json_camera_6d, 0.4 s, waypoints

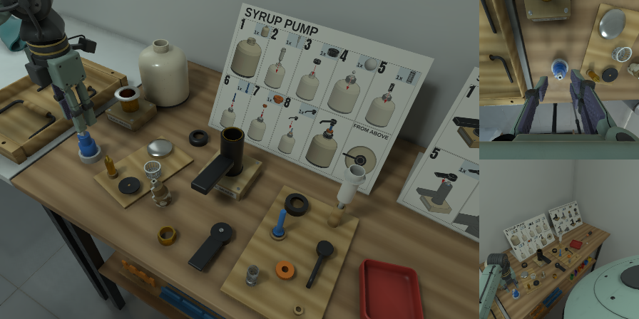R -337 -91 702, -5 68 73, 84 43 -34, 40. Camera 589, 5 -68 -73
{"arm": {"position": [-0.337, -0.091, 0.702], "rotation": [0.543, -0.592, 0.595, 0.838, 0.427, -0.340], "gripper": 0.040}}

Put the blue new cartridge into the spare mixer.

{"arm": {"position": [-0.337, -0.058, 0.733], "rotation": [0.543, -0.594, 0.593, 0.838, 0.429, -0.338], "gripper": 0.040}}
